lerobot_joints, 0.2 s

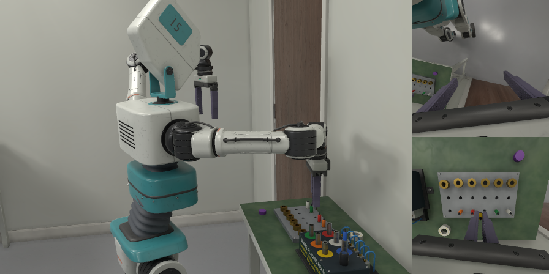R joints 92 45 -98 89 -89 83 -106, 513 -254 76, 1 0 -100, 50 87 0, 10. L joints -22 132 50 108 133 -94 46, 360 255 343, 0 0 -100, 0 100 0, 128. Torso joints 392. Base. Camera -417 -1294 652, 43 87 -23, 89 -45 -5
{"right_j1.pos": 91.9, "right_j2.pos": 45.1, "right_j3.pos": -98.5, "right_j4.pos": 89.2, "right_j5.pos": -88.8, "right_j6.pos": 82.6, "right_j7.pos": -106.1, "right_grip.pos": 8, "left_j1.pos": -21.5, "left_j2.pos": 132.3, "left_j3.pos": 49.6, "left_j4.pos": 108.4, "left_j5.pos": 133.3, "left_j6.pos": -94.1, "left_j7.pos": 46.3, "left_grip.pos": 100, "t1.pos": 392.1, "forward.pos": 0.0, "left.pos": 0.0, "turn_left.pos": 0.0}

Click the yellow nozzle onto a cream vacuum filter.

{"right_j1.pos": 94.1, "right_j2.pos": 53.5, "right_j3.pos": -97.7, "right_j4.pos": 96.2, "right_j5.pos": -88.1, "right_j6.pos": 85.3, "right_j7.pos": -107.5, "right_grip.pos": 0, "left_j1.pos": -21.5, "left_j2.pos": 132.3, "left_j3.pos": 49.6, "left_j4.pos": 108.5, "left_j5.pos": 133.3, "left_j6.pos": -94.2, "left_j7.pos": 46.3, "left_grip.pos": 100, "t1.pos": 392.0, "forward.pos": -0.1, "left.pos": 0.0, "turn_left.pos": 0.0}
